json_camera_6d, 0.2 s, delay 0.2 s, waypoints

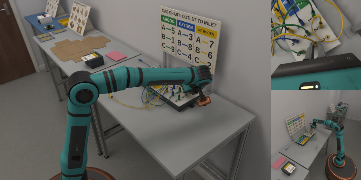R 295 11 1277, -8 35 93, 96 -22 17, 13. Base. Camera 1717, -8 -81 -57
{"arm": {"position": [0.295, 0.011, 1.277], "rotation": [-0.262, -0.910, 0.321, 0.961, -0.218, 0.167], "gripper": 0.013}, "base": [0.000, 0.000, 0.000]}

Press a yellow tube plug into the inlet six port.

{"arm": {"position": [0.290, 0.020, 1.279], "rotation": [-0.263, -0.908, 0.326, 0.961, -0.218, 0.168], "gripper": 0.000}, "base": [0.000, 0.000, 0.000]}
